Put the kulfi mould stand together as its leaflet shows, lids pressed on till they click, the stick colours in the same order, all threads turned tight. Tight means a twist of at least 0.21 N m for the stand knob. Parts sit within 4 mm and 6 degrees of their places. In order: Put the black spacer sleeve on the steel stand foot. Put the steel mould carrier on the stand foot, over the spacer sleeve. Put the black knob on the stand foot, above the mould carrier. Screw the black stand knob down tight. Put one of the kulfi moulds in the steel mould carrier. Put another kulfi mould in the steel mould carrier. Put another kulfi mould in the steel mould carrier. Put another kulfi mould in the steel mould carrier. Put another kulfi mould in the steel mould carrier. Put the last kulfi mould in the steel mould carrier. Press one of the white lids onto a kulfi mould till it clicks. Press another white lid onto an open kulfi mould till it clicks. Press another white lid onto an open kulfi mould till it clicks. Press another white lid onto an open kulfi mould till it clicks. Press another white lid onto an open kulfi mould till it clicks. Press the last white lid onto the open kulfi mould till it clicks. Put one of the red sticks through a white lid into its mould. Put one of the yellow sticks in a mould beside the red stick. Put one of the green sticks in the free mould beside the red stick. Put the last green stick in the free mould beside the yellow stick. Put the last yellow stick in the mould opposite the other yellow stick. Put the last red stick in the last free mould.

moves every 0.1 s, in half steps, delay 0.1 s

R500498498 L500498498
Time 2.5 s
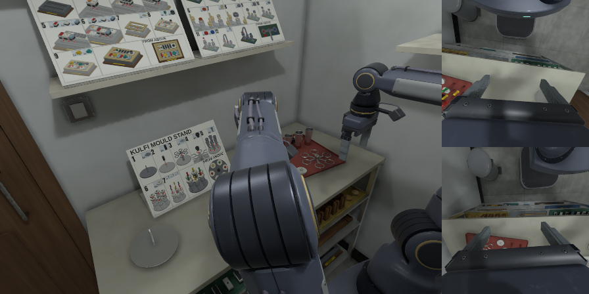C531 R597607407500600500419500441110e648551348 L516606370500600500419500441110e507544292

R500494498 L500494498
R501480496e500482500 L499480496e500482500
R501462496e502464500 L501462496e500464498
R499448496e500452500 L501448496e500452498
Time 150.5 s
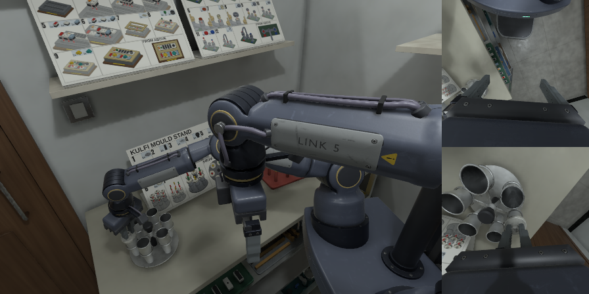C531 R411653379481598510453500412015e497583392 L504590324500600500510500401110e567528278

hold
R504502499
hold
hold
R504500499500500498513
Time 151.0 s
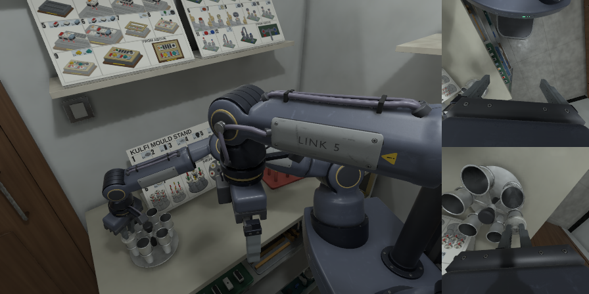C531 R411653379481598510453500412015e497582392 L504590325500600500510500401110e567528277

hold
R504500499500500500500
hold
hold
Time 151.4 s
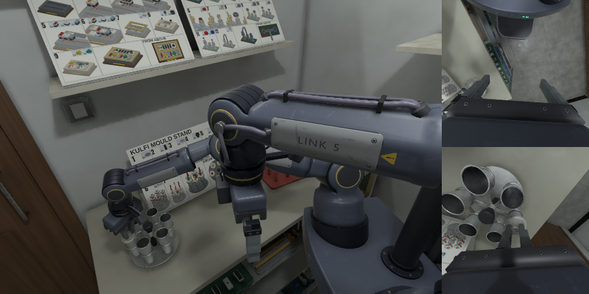C531 R411653379482598510453500412019e497583392 L504590325500600500510500401110e567528277

R502496501500500500504
R502480501
R502454501
R505414503
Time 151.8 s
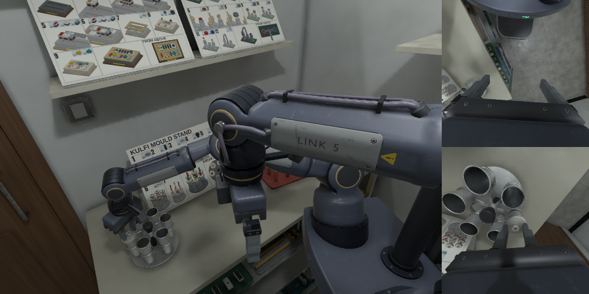C531 R411651380482598510453500412030e497582392 L504590325500600500510500401110e567528277

R514390507
R537410524500502500500e529438534
R560450545500506500500
R579476563500508500500
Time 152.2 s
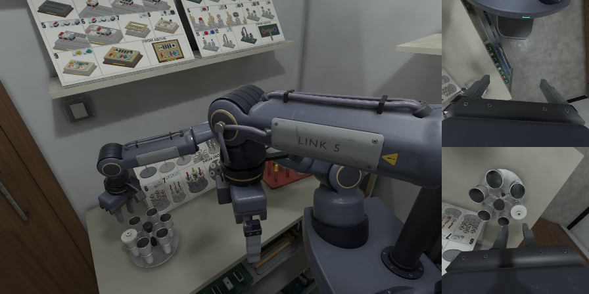C531 R415633383482598510452500412030e501573394 L504590324500600500510500401110e567528277

R594490574500508500500
R609504583502508501500
R616514587502510500500
R616516587500510500500
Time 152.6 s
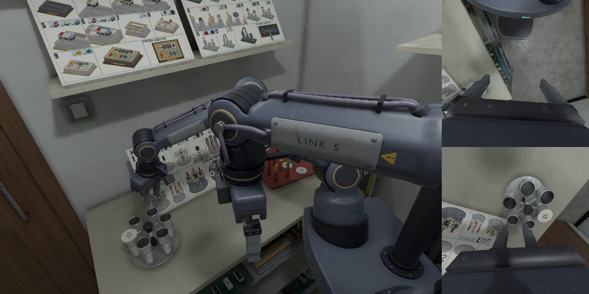C531 R434632398481597512447500415030e516555410 L504590325500600500510500401110e567528277

R616518589500510500500
R614516590502510500500
R614516588502510500500
R614516590500508500500
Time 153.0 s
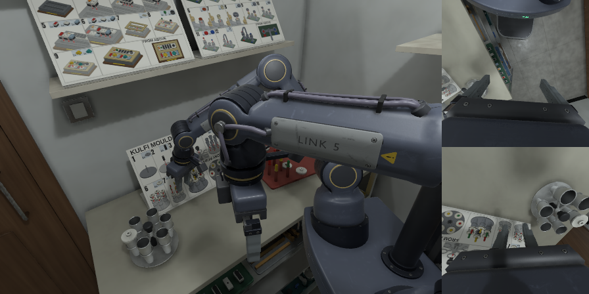C531 R457636417481597515441501419030e534543420 L504590325500600500510500401110e567528277

R612516590500508500500
R613516594502510500500
R611514594502510500500
R609514591502510500500
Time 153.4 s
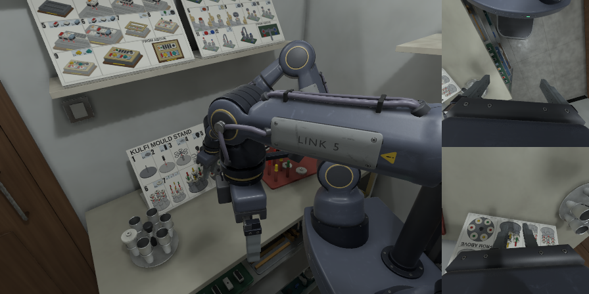C531 R480640436481597516436500423030e552536424 L504590325500600500510500401110e567528277

R609516593502510500500
R611516594502510500500
R610516597500510502500
R608514595500510502500
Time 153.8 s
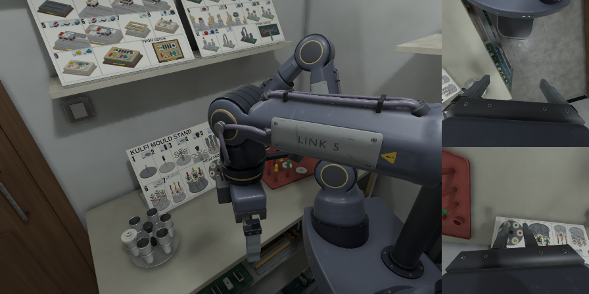C531 R502643455482597518431501428030e564533423 L504590325500600500510500401110e567528278

R606514598502510501500
R606514596502508500500
R606514598502510500500
R605516600502510500500
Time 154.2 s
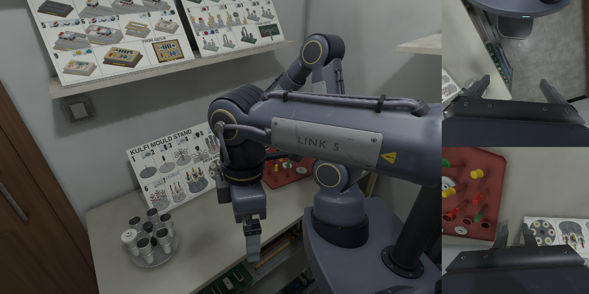C531 R523646475483597520426500433030e569532423 L504590325500600500510500401110e567528278

R602516599502508501500
R603516601502508501500e505524546
R603514601502508501500
R603514601502510501500
